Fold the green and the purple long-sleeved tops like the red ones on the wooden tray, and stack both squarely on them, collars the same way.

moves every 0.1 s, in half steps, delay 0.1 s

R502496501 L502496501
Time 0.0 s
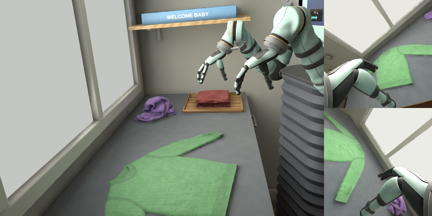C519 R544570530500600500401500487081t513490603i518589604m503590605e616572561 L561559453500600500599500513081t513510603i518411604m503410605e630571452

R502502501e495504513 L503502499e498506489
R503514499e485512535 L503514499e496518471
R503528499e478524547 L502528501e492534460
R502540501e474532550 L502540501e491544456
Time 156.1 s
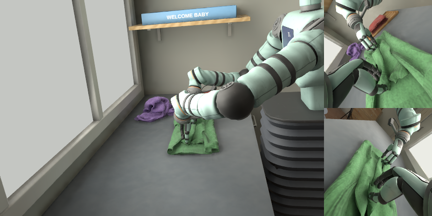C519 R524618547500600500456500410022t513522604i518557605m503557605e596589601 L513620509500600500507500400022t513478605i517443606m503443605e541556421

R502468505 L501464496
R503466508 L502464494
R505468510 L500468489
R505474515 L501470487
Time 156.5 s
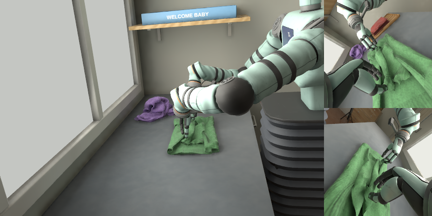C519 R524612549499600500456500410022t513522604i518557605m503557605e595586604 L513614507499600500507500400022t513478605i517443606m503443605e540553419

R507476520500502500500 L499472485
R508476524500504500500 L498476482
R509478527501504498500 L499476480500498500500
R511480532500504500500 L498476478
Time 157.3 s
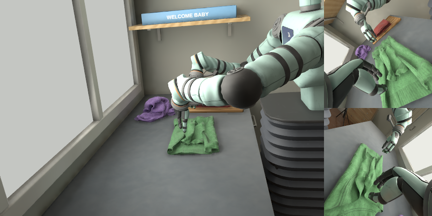C519 R528604562499600500449500414022t513522604i518556605m503557605e600582613 L511604498499600500509500400022t513478605i517443606m503443605e542546411

R518484549500508500500 L496484464500496500500
R518486554500510500500 L495486462500496500500
R519488557500512500500e534490524 L493488461500496500500
R522492560501512498500e537492521 L492490459498496499500
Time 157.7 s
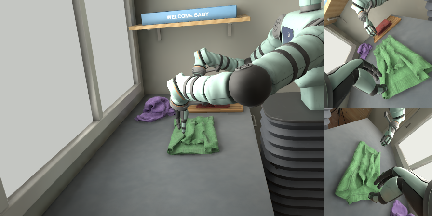C519 R532601573499600500443500418022t513522604i518556605m503557605e606579619 L509601490499600500512501401022t513478605i517443606m503443605e545543406

R521494562501512498500 L493492457498496499500
R519494557500510500500 L494494459500496500500
R518494549502510501500 L495494464
R512496535502508501500 L497496475500498500500
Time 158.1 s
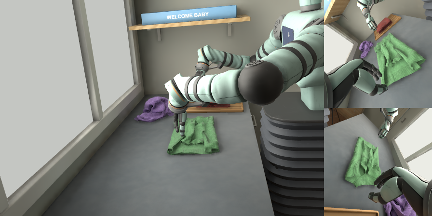C519 R536600586500600500436500423022t513522604i518556605m503557605e615577624 L507600481499600500515500401022t513478605i517443606m503443605e549540400

R509498521500504500500 L499498485
R505498510
L501496498
hold
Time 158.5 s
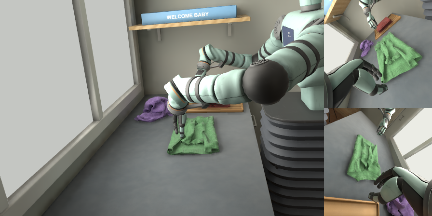C519 R537600590500600500434500425022t513522604i518556605m503557605e619575626 L507600478500600500515500401022t513478605i517443606m503443605e551540398

hold
Rt500498500i500502500m500502500 L502498507t500502500i500498500m500498501
R503496497500498500500 L501498515
R502498494500496500500 L502498529
R501498492500494500500 L501496541500502500500m500499500
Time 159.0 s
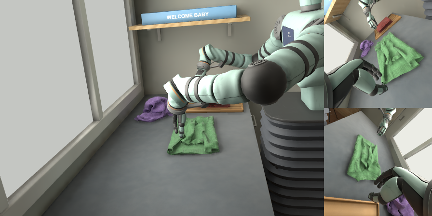C519 R537600590500600500435500424024t513521604i518558605m503558605e619575626 L507600480500600500515500401025t513479605i517442606m503442605e550540399

R502498488500492500500 L500496556
R503498486500490500500 L500498566500502500500
R504498484500490500500 L502498574500504500500
R505500482500488500500 L502496578
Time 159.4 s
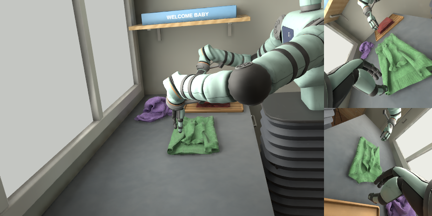C519 R537600588500600500439500420026t513520604i518558605m503559605e617575626 L506600492500600500514500401026t512480605i517441606m503441606e544542407

R505500482500488500500 L502496578502504501500
R506500483500488500500e488508491 L501498575502504501500
R506502483500488500500 L500498573499504502500
R505502482500488500500 L501496571e477502566
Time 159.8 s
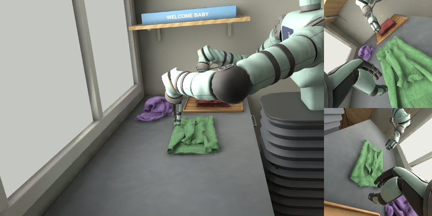C519 R538601584500600500447500415026t513520604i518558605m503559605e615576625 L506601509500600500511500401026t512480605i517441606m503441606e537545421

R505502482500488500500 L501498571502502501500e481502566
R505502482500488500500 L502498569502504501500
R505504482500488500500 L503498565500504500500
R505504482500488500500 L502498563500504500500
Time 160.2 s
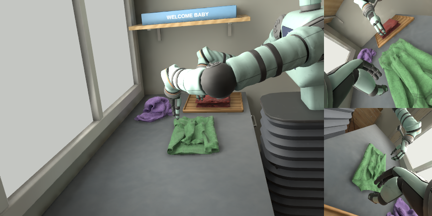C519 R539602581500600501455500411026t513520604i518558605m503559605e614577624 L506601525500600500508500400026t512480605i517441606m503441606e533546435

R504504484500488500500 L502498563
R504506484500488500500 L503498561501502503500
R505506482500488500500 L501498558501504503500
R505506481500488500500 L502498556502504501500
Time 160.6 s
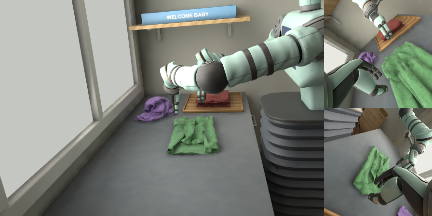C519 R539604578500600501463501407026t513520604i518558605m503559605e612578622 L506601538501600499506499400026t512480605i517441606m503441606e532547449

R505506482500488500500 L503500555502504501500
R505508482500488500500 L503502555
R505514481500488500500 L504512557500502500500
R508520479500488500500 L503526559500504500500
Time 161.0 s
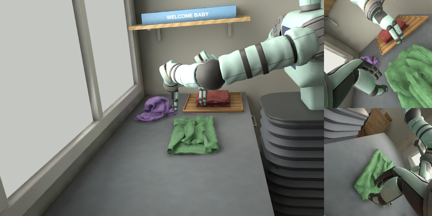C519 R540606574500600500473500404026t513520604i518558605m503559605e610579621 L506602553500600500502500400026t512480605i517441606m503441606e533548463

R507526481500486500500 L502542556501504503500
R505534482500486500500 L501554548501504503500
R503538486500492500500e498524476 L503558531
R504538491500496500500e505526476 L504554517
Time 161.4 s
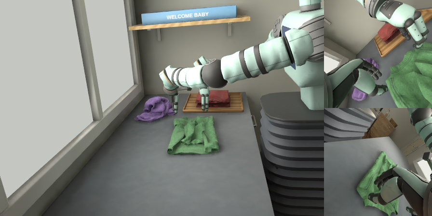C519 R541613570500600500483500402026t513520604i518558605m503559605e609582618 L506611565501600499499499400026t512480605i517441606m503441606e541552482

R504536495 L503546503
R503534499 L503536497
R501524498 L504524495
R501514498 L507512494
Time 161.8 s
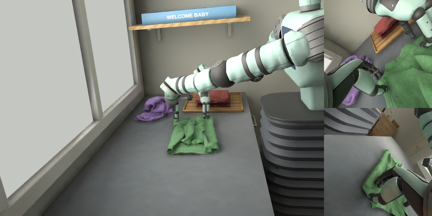C519 R541622569501600500484500401026t513520604i518558605m503559605e611586614 L506622568501600500499500400026t512480605i517441606m503441606e549555493

hold
hold
R500504500m501501501 L501504496
Lt503502500
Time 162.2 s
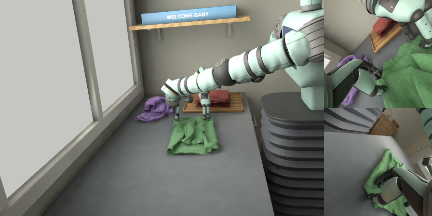C519 R541624569500600500484500401025t513520604i518558605m503558605e611587613 L506624568500600500499500400025t511479604i517441606m503441606e550555495

Ri500502500
Ri500502501
Lt503503501
Ri500502501 Li500502500m500501500
Rt500504500i500496500m500496500 Lt502497501i500506500m500506500
Ri500495500
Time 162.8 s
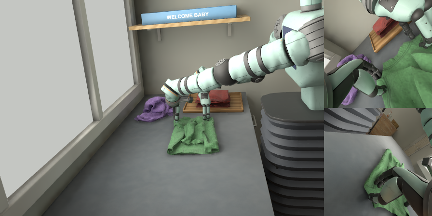C519 R541623569500600499484499401025t513520604i518558605m504558605e611587613 L506624568500600499499499400025t511479604i517441606m503441606e551555495

Rt500504500m500496500 Lt501496501i500506500m500506500
Rt500504500i500495500m500496500 Lt501495500i500506500m500506500
Ri500499500m500496500 Lt501495500i500506500m500506500
Rt500504500m500496500 Lt501498500i500507500m500506500
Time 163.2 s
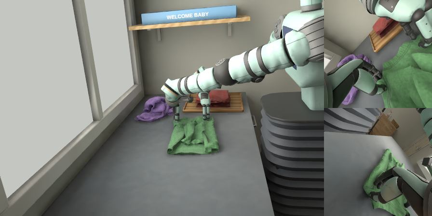C519 R541623568500600499484499401017t513525604i518555606m504555605e611587613 L506623567500600499499499400016t511477605i517448606m503448606e551555495

Rt500504500m500495500 Li500507499m500506499
Rt500504500m500495500 Li500507499m500507499
Rt500504500m500495500 Li500507499m500506500
Rt500504500i500499500m500495500 Lm500506500
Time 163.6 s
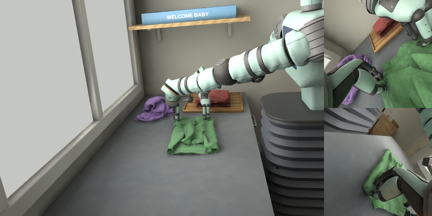C519 R541623568500600499484499401011t513529604i518556606m504550605e611587613 L506623567500600499499499400009t511477605i517456605m503455605e551555496

Rt500504500m500495500 Lt502496499
Rt500504500m500495500 Lt502486497i500505498m501504498
Rt500504500m500494500 Lt503479494i499509496m501505497
Rt500504500m500494500 Lt504474491i499511494m501506495
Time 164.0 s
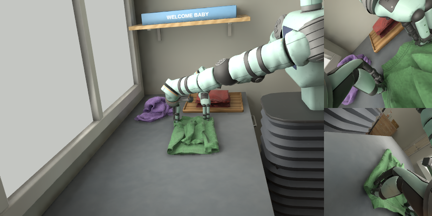C519 R541623568500600499484499401004t513533604i518556606m504545606e611587613 L506623567500600499499499400004t511477605i517461604m503460606e551555496

Rt500504500m500495500 Lt504475491i499510495m501506496
Rt500505500
Ri500498500m500498499 L503504499
Rt500510496i500492498m500495497
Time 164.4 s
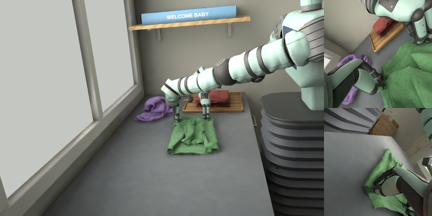C519 R541623568500600499484500401000t513536605i518556606m504540606e611587613 L506624567500600499499499400001t511474604i517462604m505460605e551555495

Rt501518493i500486496m501492496
Rt501521490i499483495m501491495
Rt501515493
hold
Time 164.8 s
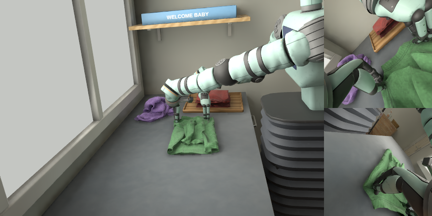C519 R541624568500600500484500401000t515545603i518552605m505536604e611587613 L506624567500600499499499400000t511474604i517462604m506460605e551555495

hold
hold
Rt502513494i500486495
hold
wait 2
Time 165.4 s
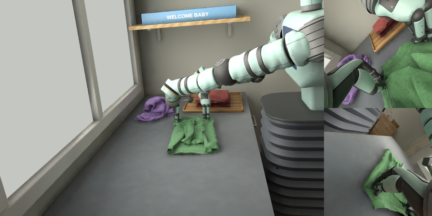C519 R541623568500600500484500401000t513548602i518552605m504533602e611587613 L506624567500600499499499400000t511474604i517462604m506460605e551555495

hold
Rm500498499
hold
hold
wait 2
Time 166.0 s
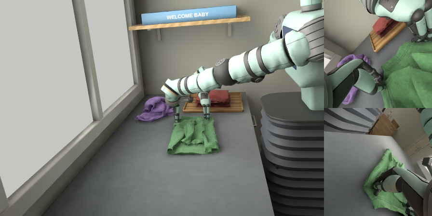C519 R541623568500600500484500401000t515547602i518552605m505533603e611587613 L506624567500600499499499400000t511474604i517462604m506460605e551555495

hold
R502500501 L502500501
R502494501 L500492500
R503484499504500500500 L499482497504500500500
R502472494506500500500 L502472494506500500500
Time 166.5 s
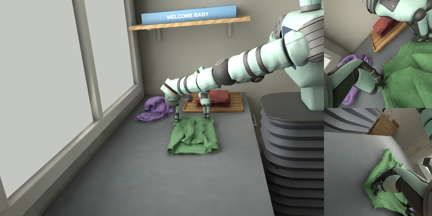C519 R541623569500600500484500401000t515547602i519552605m505533603e611587613 L506623568500600500499500400000t512473604i517462604m506460605e550555495

R502466490506500500500 L505466487506500500500
R502464488504500500500 L504464484506500500500
R502464488505500498500 L503464486506500500500e477490465
R500468489505500498500 L503466486506500500500e478490468
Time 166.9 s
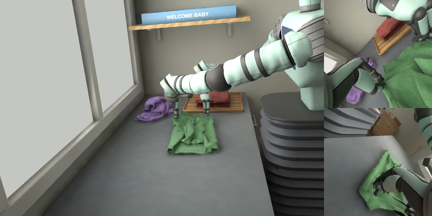C519 R541616567501600505484505401000t515547602i519552605m505533603e608584616 L506616566499600504499504400000t512473604i517462604m506460605e543556483

R499470487504500500500t499503497i499491497m499505500 L503468486505502498500e484492470
R500470483504500500500t498496499i499496499m499507501 L501470485505502498500
R500470483504500500500t498492501i499499500m498508502 L500470483506500500500
R500470478504498500500t499494501i500498500 L500470478506500500500
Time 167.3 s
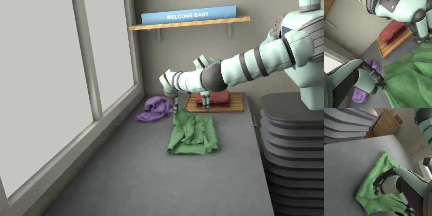C519 R541610565501600509484509402000t514545602i518552605m504536601e604580617 L505610564500600508499508400000t512473604i517462604m506460605e539554476

R500472477505500498500i500498500m499505502 L500470477504500500500
R499474474504500500500t499498500 L501472475504500500500
R498474471504500500500 L499474474504500500500
R498476471504500500500e471492487 L498476471504500500500
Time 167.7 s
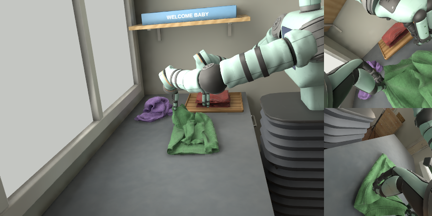C519 R540604560502599512484512402000t514541602i518551606m503540603e599577618 L505604559500599512499512401000t512473604i517462604m506460605e535553467

R498478471504500500500m500501501e473494486 L498478471504500500500
R497480473503500499500e473492487 L499480474504500500500
R499486480503500499500i499498500 L501486481
R501490487i499498499 L501490487503500499500
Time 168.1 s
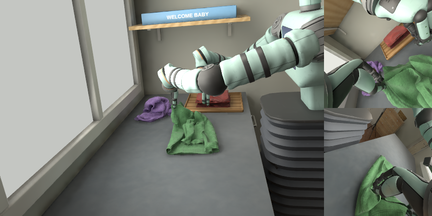C519 R540600554503599515485516402000t514541602i518551606m503539603e593575615 L504600554500599515499515401000t512473604i517462604m506460605e534552460

hold
hold
hold
hold
hold
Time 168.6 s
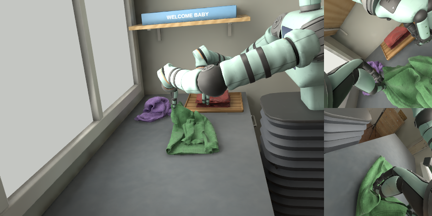C519 R539599553503599516485516402000t513541602i517550605m503539603e592574615 L504599553500599516499516401000t512473604i517461604m506460605e534552458

L501498496
hold
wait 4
R502498501t498497501i500499500m500503501 L502498501
R502498505t498489502i500504500m500510501 L502502505498500499500
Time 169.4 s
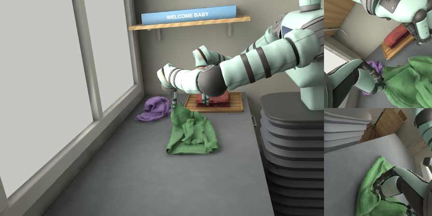C519 R539599553503599516485516402000t513541602i517550605m503539603e592574615 L504600553500599516499516401000t512473604i517461604m506460605e534552458

R503498514497500501500t498480502i500509500m500518501 L504508512497500501500
R504498523496500500500t498478502i500510500m499519501 L506514517497500501500
R506500530494500500500m500513501 L505518521496500500500
R505502532493500502500t500492500 L506520524496500500500
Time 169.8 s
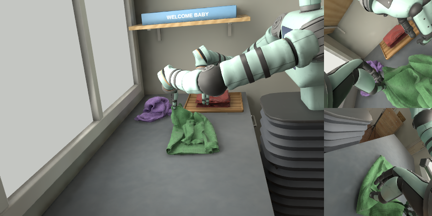C519 R540600557503599513485513402023t511522604i517558605m503557604e594574617 L505603556500599514499514401000t512473604i517462604m506460605e534553462

R505502532495500502500t501497500 L506522524496500500500
R508500531496500500500 L505522521496500500500
R508500531496500500500t501500500e522504509 L504520519495500502500
R505502532496500500500e521506506 L504520517495500502500
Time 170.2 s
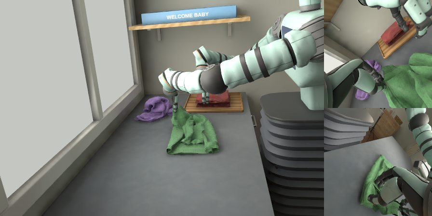C519 R541601565502600508484508402030t512518604i518560605m503560605e600574620 L505608562500600510499510400000t512473604i517462604m506460605e537554470

R505502532497500501500 L503520514496500500500
R508502531497500501500 L504520512496500500500
R508502531497502501500 L504518512496500500500
R507502533497502501500 L503518510496500500500
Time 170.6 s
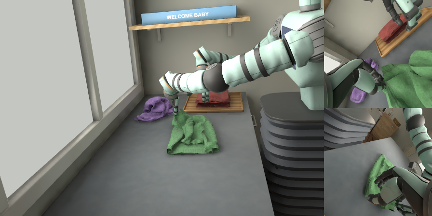C519 R542602572501600505484505401030t512518604i518560605m503560605e605575622 L506614565500600506498506400000t512473604i517462604m506460605e540555478

R508502531496504500500 L503518510496500500500
R506502530496508500500 L503518508
R506502530497508501500 L503516508497500501500
R508502531497508501500 L504516506496500500500
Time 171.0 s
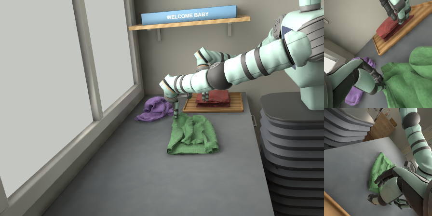C519 R543603580501600502480502402030t512518604i518560605m503560605e611574625 L505619568501600503498503400000t512473604i517462604m506460605e545556486

R508502529498510499500e519506501 L503512503496498500500
R506500524500508500500 L506508500e536484552
R505500515500506500500 L508506497499500502500
R503498508500504500500 L507504494
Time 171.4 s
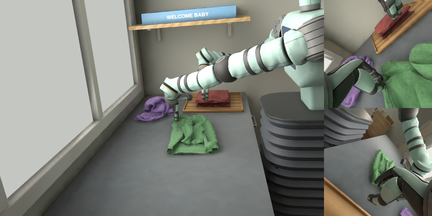C519 R544604586500600500474500403030t512518604i518560605m503560605e616575626 L506622569501600501499501400000t511473604i517462604m506460605e552553498

L505500493
R501498498 L505496493498500499500
hold
hold
